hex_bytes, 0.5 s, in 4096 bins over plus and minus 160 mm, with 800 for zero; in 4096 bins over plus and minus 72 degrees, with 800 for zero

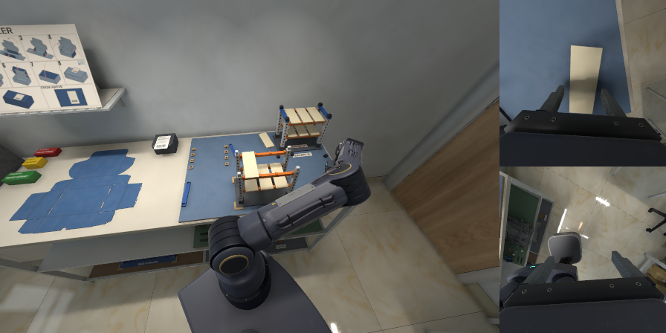R 511 329 -62, 0 100 0, 61 0 -80, 110. L 411 681 500, 0 100 0, 96 0 -29, 70. Base. Head 53 49. Camera 725, 0 75 66, 100 0 0

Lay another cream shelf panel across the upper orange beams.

8008008008008008000008058038AA8008008009B9800800800800800
